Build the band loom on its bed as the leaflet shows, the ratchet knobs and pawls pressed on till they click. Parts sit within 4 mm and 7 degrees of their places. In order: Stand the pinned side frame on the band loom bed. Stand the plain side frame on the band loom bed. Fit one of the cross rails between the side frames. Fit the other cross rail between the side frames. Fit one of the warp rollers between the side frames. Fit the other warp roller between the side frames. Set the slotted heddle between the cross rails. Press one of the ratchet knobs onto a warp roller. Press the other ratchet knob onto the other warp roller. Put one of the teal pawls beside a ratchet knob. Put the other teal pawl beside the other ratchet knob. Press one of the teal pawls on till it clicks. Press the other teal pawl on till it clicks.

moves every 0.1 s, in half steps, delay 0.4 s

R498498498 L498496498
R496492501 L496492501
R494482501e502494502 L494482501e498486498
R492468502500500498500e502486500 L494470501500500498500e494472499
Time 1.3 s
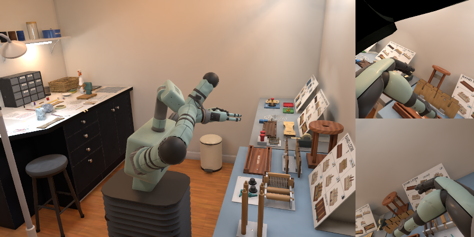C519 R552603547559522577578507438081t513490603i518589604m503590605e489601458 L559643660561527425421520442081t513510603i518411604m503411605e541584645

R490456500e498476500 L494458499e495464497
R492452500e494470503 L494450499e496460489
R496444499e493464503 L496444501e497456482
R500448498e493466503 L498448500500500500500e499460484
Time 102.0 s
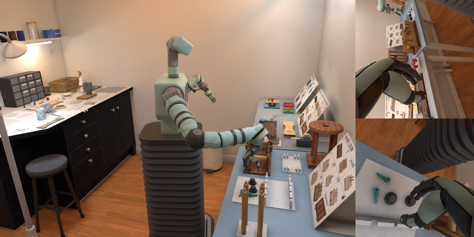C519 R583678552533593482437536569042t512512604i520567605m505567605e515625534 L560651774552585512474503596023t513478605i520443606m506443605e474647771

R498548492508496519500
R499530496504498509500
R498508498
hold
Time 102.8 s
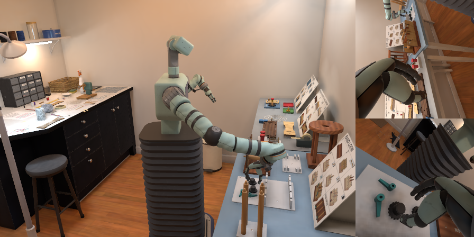C519 R582691550500600500425500566042t512512604i520567605m505567605e533628546 L560651774552585512474503596023t513478605i520443606m506443605e474647771

hold
hold
R496520501
R496542501t500503500i500497500m500498500
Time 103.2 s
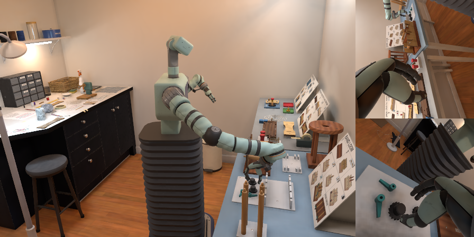C519 R582690550500600500425500566042t512512604i520567605m505567605e533628546 L560651774552585512474503596023t513478605i520443606m506443605e474647771

R498546500t500506500i500495500m500496500
R498540500500500500500m500496500
R498522500i500495500m500496500
R498504500500500500500t500504500i500495500m500496500
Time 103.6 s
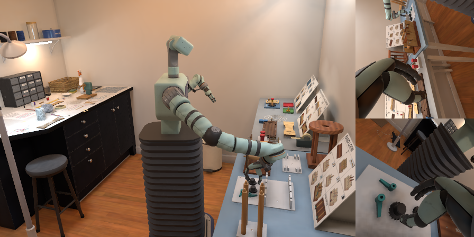C519 R582692550500600500425500566042t512512604i520567605m505567605e533629547 L560651774552585512474503596023t513478605i520443606m506443605e474647771

Ri500495500m500496500
Rt500503500i500495500m500496500
Rt500503500i500495500m500496500
Rt500503500i500495500m500496500
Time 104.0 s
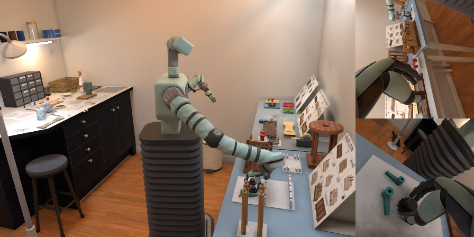C519 R581701550500600500425500566033t512517604i520562605m505563605e536633552 L560651774552585512474503596023t513478605i520443606m506443605e474647771

Rt500499500i500501500m500496500
Ri500502500m500496500
Rm500496500
Rt501507499i500496499m500498499
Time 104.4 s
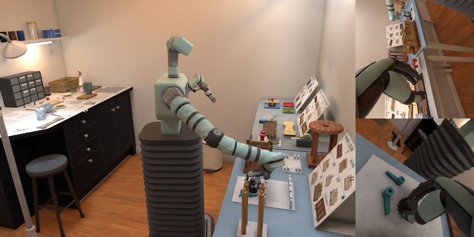C519 R581701550500600500425500566024t512520604i520555605m505557605e536633552 L560651774552585512474503596023t513478605i520443606m506443605e474647771

R498494500t502519495i499490497m500495497
R498478500t503529490i498485495m500490495
R494462503500496498500t502525491i498488496
R479466516495486495500t501517494i499491497m499491496
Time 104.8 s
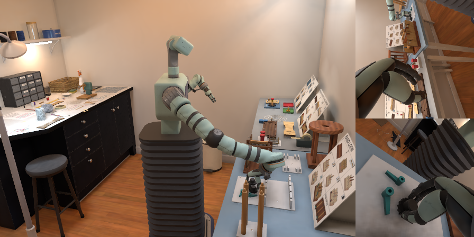C519 R581701550500600500425500566024t512519604i520556605m505554605e536633552 L560651774552585512474503596023t513478605i520443606m506443605e474647771

R463478530488478492500t501518494m499490496
R454488537488472490500t501521492i498489496m499489495
R451494542488470490500t502524491i498488496m500487495
R451496544486470489500t502525490m500487494
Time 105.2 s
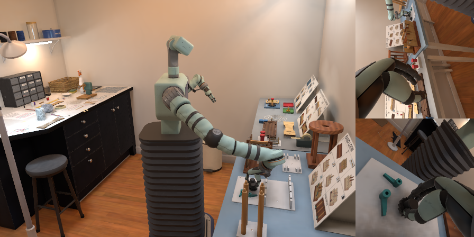C519 R581697551500600500424500565017t513524604i520552605m506554605e534631549 L560651774552585512474503596023t513478605i520443606m506443605e474647771

R456496545485470487500
R462496546485472485500i497488496e470512494
R466496547482474483500e475516499
R475494550482478479500
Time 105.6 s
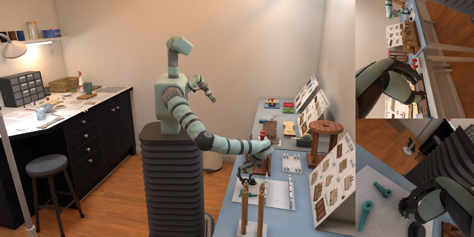C519 R572694558508599491413512548017t513524604i520552605m505554604e522631541 L560651774552585512474503596023t513478605i520443606m506443605e474647771

R483494550483480475500
R489496549483484473500
R493496548483486473500
R497496547484488470500
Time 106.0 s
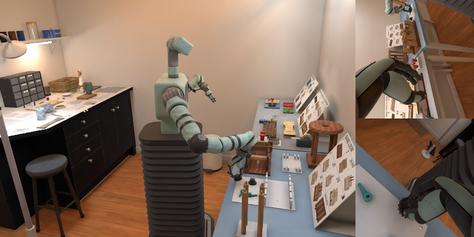C519 R564694569526594480408531523017t513524604i520552605m506554604e514634539 L560651774552585512474503596023t513478605i520443606m506443605e474647771

R501496549486490470500t501522492i498489496m499488495
R505496548484492469500t502524491i498488496e506536529
R509496545483494467500t501517495i499491497m499491497
R511496545486494468500
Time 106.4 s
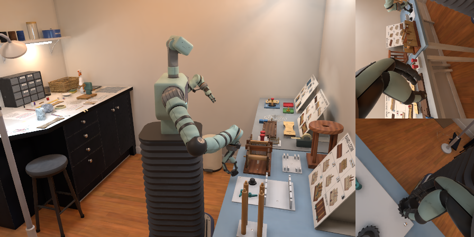C519 R562693580548583472415552506017t513524604i520552605m506554604e514639542 L560651774552585512474503596023t513478605i520443606m506443605e474647771

R511496545486492468500t501520493i499490496m499489495
R511498545485494466500t501519494i499491497m500490496
R511498545485494466500t501522492i498490496m500489495
R511498545485494466500t501519494i498491497m500490496
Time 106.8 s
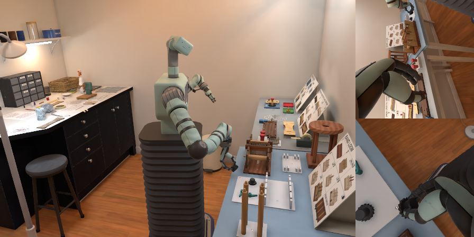C519 R565692590569565467430571494018t513523604i520552605m505554605e516646549 L560651774552585512474503596023t513478605i520443606m506443605e474647771

R513496544485494466500t501522492i498490496m499489495
R513496544485492466500t502524491i498489496m499488495
R512498542486492468500t502526490i498488496
R515498538486494470500m499487494
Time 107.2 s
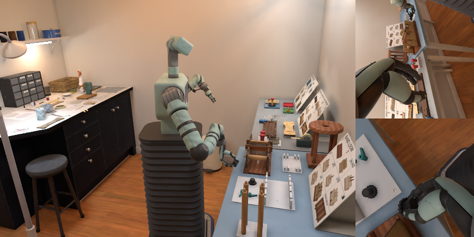C519 R568691599582544464448584484017t513523604i520552605m506554605e517652555 L560651774552585512474503596023t513478605i520443606m506443605e474647771

R519498533486494472500
R526498517492496481500
R531498502496498491500
R520498496499498496500t501522492i499489496m500489495
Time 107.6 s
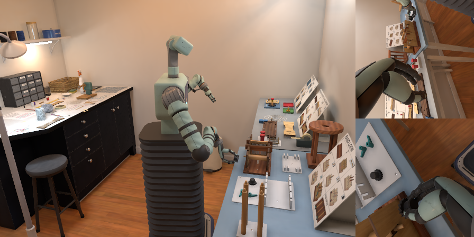C519 R571690610592518465472592471017t513523604i520552605m505554605e520657565 L560651774552585512474503596023t513478605i520443606m506443605e474647771

Rt500517494i499492497m501491496
hold
hold
R499498496500504500500
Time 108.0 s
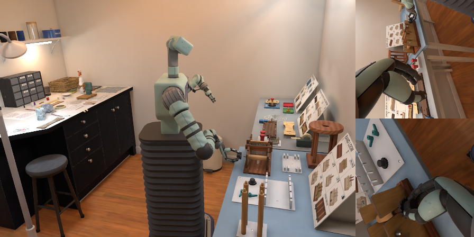C519 R577689614595500467487592464017t513524604i520552605m504554604e525657570 L560651774552585512474503596023t513478605i520443606m506443605e474647771

R502500491500508500500
R506500491500506500500
R509498494
R513496493
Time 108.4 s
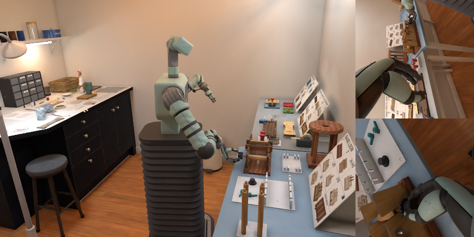C519 R578689614595500467487593464018t512523604i520552605m506554605e525657570 L560651774552585512474503596023t513478605i520443606m506443605e474647771

R515498491
R517498493
R517498493
R517498493
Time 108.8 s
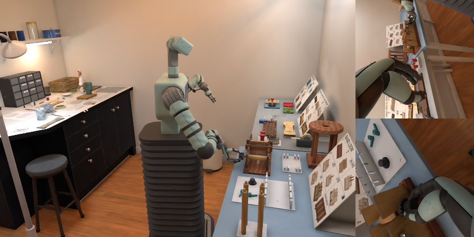C519 R579690613593500464486592465018t512523604i520552605m506554604e526657571 L560651774552585512474503596023t513478605i520443606m506443605e474647771

R517498493
R522498490t502521493i499491497m499490496
R528498488t503524492i498490497m499489496
R528498488t504527490i498488496m499489496
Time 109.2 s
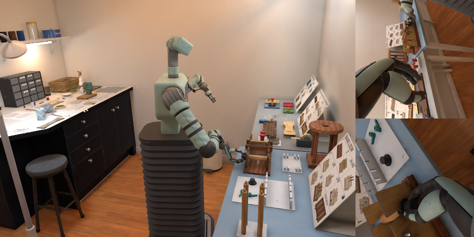C519 R583690611593500464486593465018t512523604i520552605m506554604e529655570 L560651774552585512474503596023t513478605i520443606m506443605e474647771

R526500489
R515502493
R503500495i498489496
R492500500
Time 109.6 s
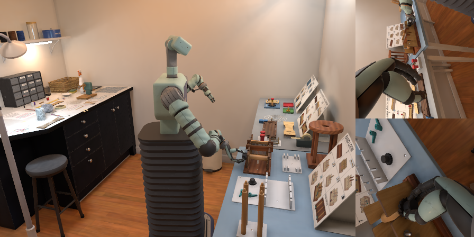C519 R583689611593500464487593465017t512522604i520551604m505554604e530654570 L558650775553584512474503596023t513478605i520443606m506443605e474647771

R484498503
R487496505t502523491i498489496
R492496502t501520493i498491497m500491496
Rt501518494i498492497m500492496
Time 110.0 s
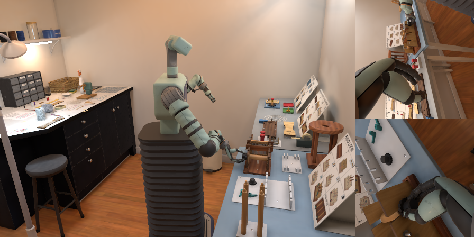C519 R583689611593500464486592465017t513523604i520551605m505554604e528655570 L560651774552585512474503596023t513478605i520443606m506443605e474647771

R498498498
hold
hold
hold
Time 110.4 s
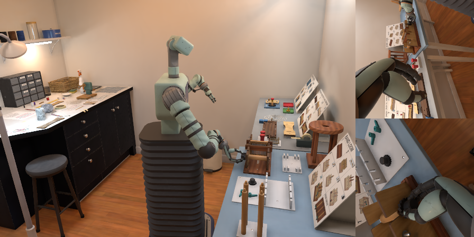C519 R581689612593500464486593465017t513523604i520552605m505554605e527656570 L560651774552585512474503596023t513478605i520443606m506443605e474647771

R499500496
hold
hold
Rt501521493i499490496m499490496
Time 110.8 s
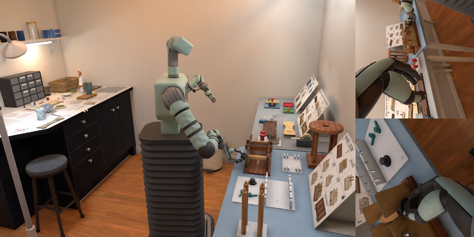C519 R581689612593500464486593465017t513523604i519552605m505554604e527656570 L560651774552585512474503596023t513478605i520443606m506443605e474647771

Rt502523492i499488496m499489496
R498498498t502526490m500488495
R492498502496502501500i498488496m500488495
R484498503494502501500t502525491i497489496m500489495
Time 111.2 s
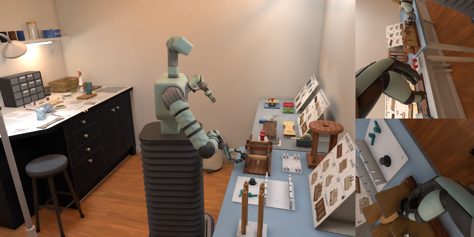C519 R581690612593500464486593465018t513523604i519552605m505554604e527656570 L560651775552585512474503596023t513478605i520443606m506443605e474647771

R480498504492500502500t501518494i498493497m500492497e490512510
R481498506492500502500m500492497
R488498502i499492497
hold
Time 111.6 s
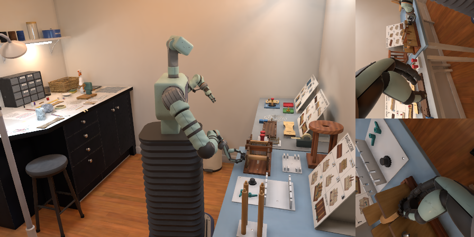C519 R580690612593500463486592463017t513523604i521551605m505554604e525658571 L560651774552585512474503596023t513478605i520443606m506443605e474647771

hold
R503498495500498502500
R507496495500496502500
R509496494
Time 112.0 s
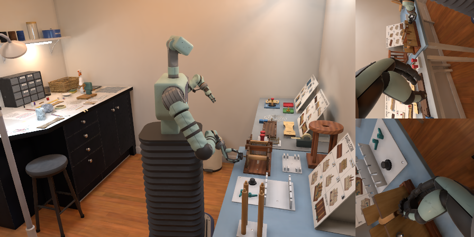C519 R577690613593499463485590459017t513523604i520552605m505554605e524659573 L560651774552585512474503596023t513478605i520443606m506443605e474647771

R511498496
R513498493
R517498493
R519498490
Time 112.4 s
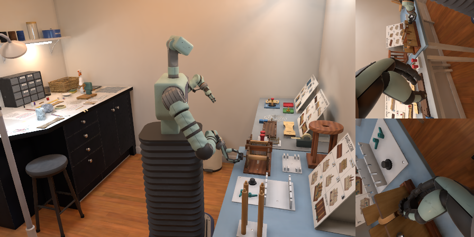C519 R578689613594500465485590459017t513523604i520552605m505554605e525658571 L560651774552585512474503596023t513478605i520443606m506443605e474647771

R519498490
R519498492
R519498492t501519494m499491496
R526498487t501522492i498490496m499489495
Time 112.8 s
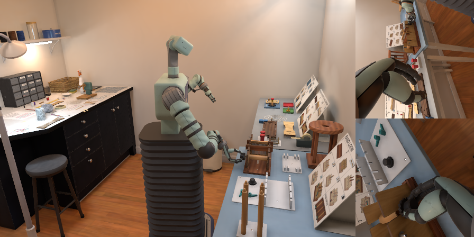C519 R581689612594500465485590459017t513523604i520552605m505554605e527656571 L560651775552585512474503596023t513478605i520443606m506443605e474647771

R532500486500500502500t502525490i498489496
R532500486t502527489i498488496m500489496
R528502486
R520502490
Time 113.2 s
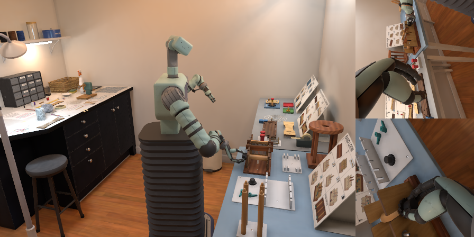C519 R583689611594500465485590459017t513523604i520552604m505554604e529655571 L559651775552584512474503596023t513478605i520443606m506443605e474647771

R513500493
R503498495
R496498499
R488498502
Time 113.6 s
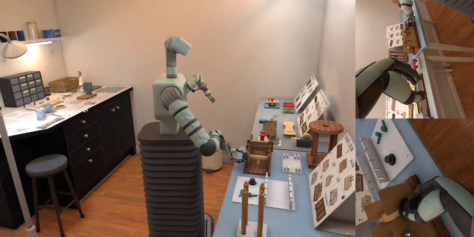C519 R583689611594500465485590459017t514523604i520551604m505553604e530654570 L558651775552584512474503596023t513478605i520443606m506443605e475647771

R484498503
R486498503t502523492i498489496m499489495
Rt502519494i498491497m500491496
Rt502521492i498489496m500489495
